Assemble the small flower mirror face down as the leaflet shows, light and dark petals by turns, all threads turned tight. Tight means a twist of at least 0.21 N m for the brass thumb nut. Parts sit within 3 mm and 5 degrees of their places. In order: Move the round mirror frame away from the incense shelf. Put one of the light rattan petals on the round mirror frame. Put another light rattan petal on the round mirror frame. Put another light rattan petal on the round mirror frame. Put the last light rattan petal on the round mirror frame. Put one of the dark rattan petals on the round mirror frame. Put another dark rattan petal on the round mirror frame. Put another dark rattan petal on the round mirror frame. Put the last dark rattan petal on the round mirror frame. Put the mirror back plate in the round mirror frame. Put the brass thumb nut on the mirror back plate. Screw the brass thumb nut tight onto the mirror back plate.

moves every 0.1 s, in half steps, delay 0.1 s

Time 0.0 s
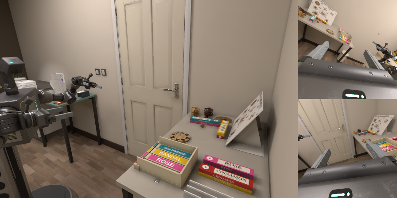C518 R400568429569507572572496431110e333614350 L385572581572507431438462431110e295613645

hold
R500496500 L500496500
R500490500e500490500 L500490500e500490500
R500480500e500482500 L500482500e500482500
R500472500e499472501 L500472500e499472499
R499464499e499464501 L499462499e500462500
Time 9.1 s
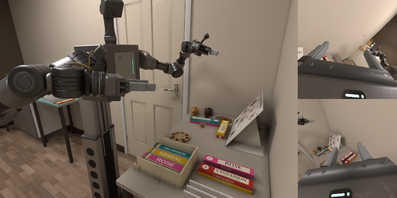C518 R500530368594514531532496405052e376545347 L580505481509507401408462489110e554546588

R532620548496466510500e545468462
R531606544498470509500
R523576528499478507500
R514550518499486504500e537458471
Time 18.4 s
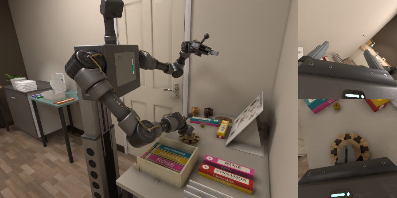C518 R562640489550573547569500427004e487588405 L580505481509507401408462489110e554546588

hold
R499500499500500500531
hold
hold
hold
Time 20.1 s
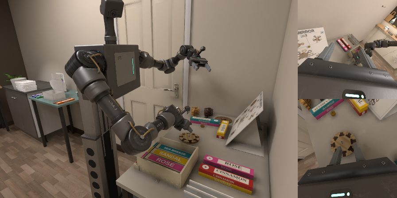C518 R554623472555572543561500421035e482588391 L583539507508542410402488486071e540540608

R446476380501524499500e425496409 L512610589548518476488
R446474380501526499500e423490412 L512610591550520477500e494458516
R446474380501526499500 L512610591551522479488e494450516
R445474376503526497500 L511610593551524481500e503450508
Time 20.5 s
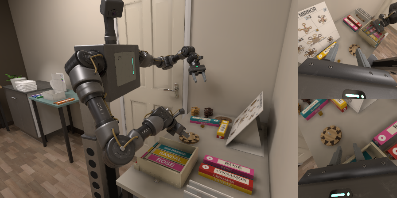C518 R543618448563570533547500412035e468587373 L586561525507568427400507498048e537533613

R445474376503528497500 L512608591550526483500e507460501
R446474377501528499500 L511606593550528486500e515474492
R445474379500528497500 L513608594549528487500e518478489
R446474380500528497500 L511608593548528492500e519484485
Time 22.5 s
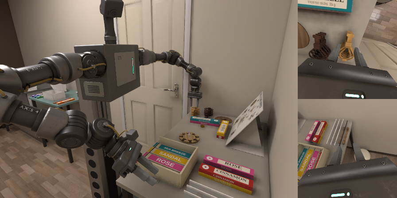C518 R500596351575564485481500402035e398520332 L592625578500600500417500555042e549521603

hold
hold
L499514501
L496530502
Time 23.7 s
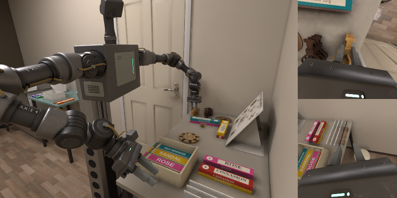C518 R499596351575564485480500402035e398520332 L592634578500600501417500555022e550525601

L497476495
L492456482499498499492
L480460447499492499500
L464480411500486500500
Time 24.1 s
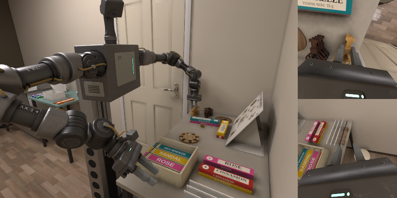C518 R500596351575564485480500402035e398520332 L591628576501600500416501554022e549523603

L454498387501482501500e530500460
L450506378500480503500e537506450
L450508378499478501500e540512440
L449508380500476500500
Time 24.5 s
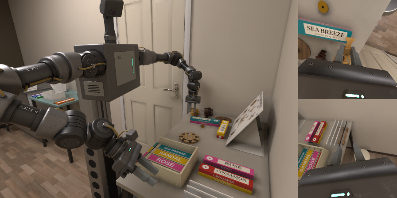C518 R499596350575564485480500402035e398520332 L582628553500600500410500543021e554523597

L449504380500474500500
L448508378499474501500
L450508378499474501500
L452510380499476499500
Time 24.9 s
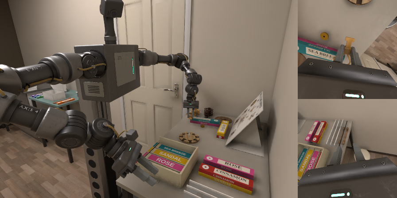C518 R499596351575564485480500402035e398520332 L572629529500600500404500527021e562527582

L455522391500480500500e528528399
L461538406500484500500e520534403
L475550443500490500500
L489552474
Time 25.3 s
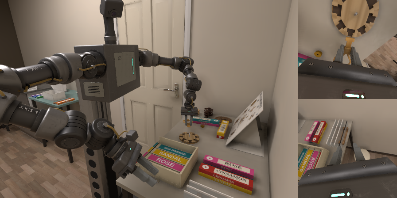C518 R499596350575564485480500402035e398520332 L563635508500600500401500514021e567533562

L497536497
L500514503
hold
hold
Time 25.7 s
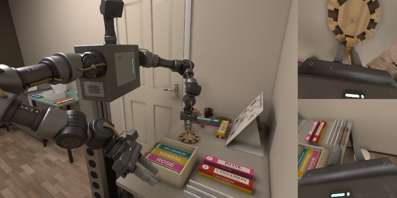C518 R500596351575564485480500402035e398520332 L563641507500600500401500513021e567538558

hold
L501504499
L503508500500498500504
L503510500
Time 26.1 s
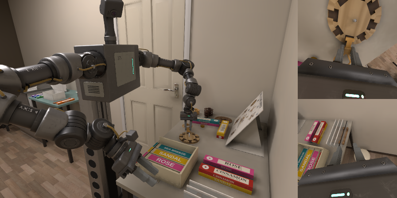C518 R499596350575564485480500402035e398520332 L563641507500600500401500513021e567538558

L503512500
L500514500
L500514500
L500512500500502500500
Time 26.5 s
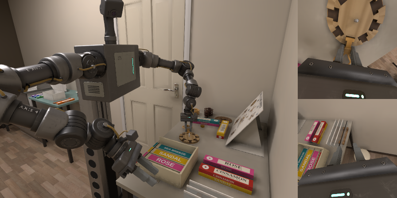C518 R499596351575564485480500402035e398520332 L563643507500600500401500513021e567540558

L500512500
L500508500
hold
hold
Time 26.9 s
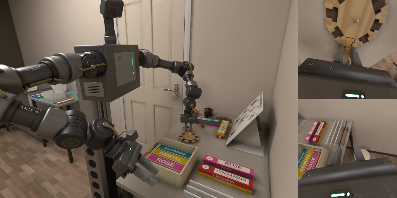C518 R499596351575564485480500402035e398520332 L563645507500600500401500514021e566542557

hold
L500500500500500500521
hold
hold
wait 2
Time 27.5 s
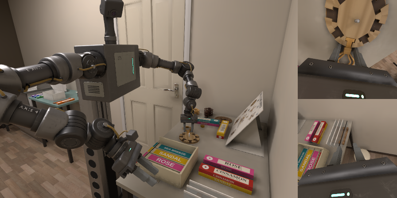C518 R499596351575564485480500402035e398520332 L563645507500600500401500514042e566542557

hold
L499484501
L500458506
L511440526500506500500
L525438559500510500500
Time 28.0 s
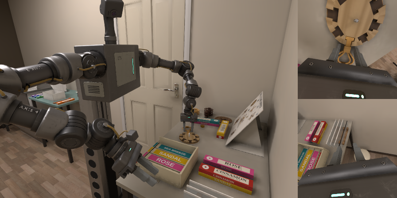C518 R500596351575564485480500402035e398520332 L563642507500600500401500514042e567539558

L535452590500516500500
L543470608500518500500
L546484616500522500500
L546488616500522500500
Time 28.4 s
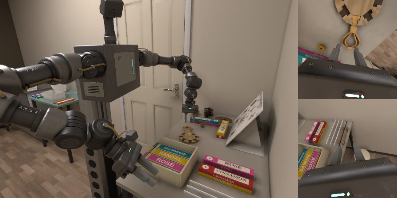C518 R499596351575564485480500402035e398520332 L569632522500600500403500523042e565531574

L548488618500524500500e464470583
L546488616500524500500
L549488616500524500500
L546488616500522500500
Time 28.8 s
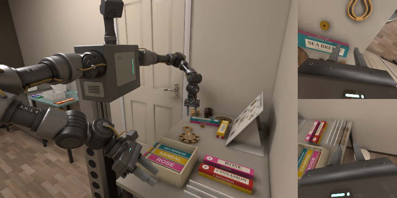C518 R499596351575564485480500402035e398520332 L579630546500600500408500539042e557525591

L546488616500520500500
L545488612500518500500
L536498591501516499500
L526516566503510500500
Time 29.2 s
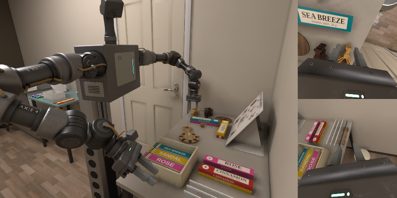C518 R499596351575564485480500402035e398520332 L588627569500600499414500551042e550522602

L513522536
L506514514500502500500
hold
hold
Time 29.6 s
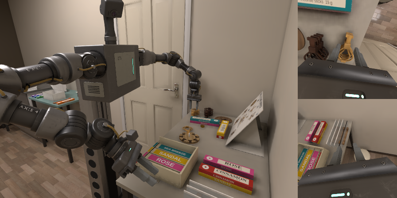C518 R500596351575564485480500402035e398520332 L592630578500600500417500555042e549524603

hold
hold
L501518499
L501536499
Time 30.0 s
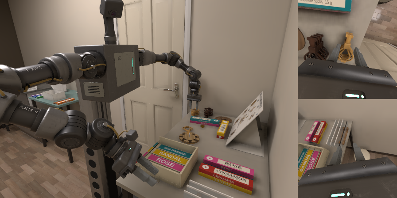C518 R499596351575564485480500402035e398520332 L591630578500600500417500555042e549524603

L500540500
L500530500500500500474
L500516500e505500491
Le505498494
